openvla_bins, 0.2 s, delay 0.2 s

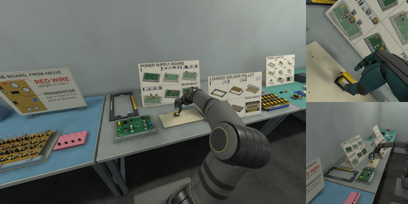R 166 53 715, 0 80 60, -26 -57 77, 23, tips 13 15 105, 13 64 105, 5 37 62. Base. Camera 528, 0 -80 -60

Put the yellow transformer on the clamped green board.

127 136 133 128 128 128 73 128 128 128 128 128 128 128 128 128 128 128 128
